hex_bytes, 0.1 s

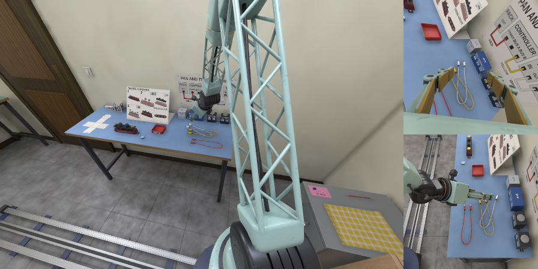R -30 572 902, -21 71 67, 66 -41 64, 110. Base. Camera 789, 0 65 76, 100 0 0

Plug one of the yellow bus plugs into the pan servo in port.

80979A89883981C8D960B800800800
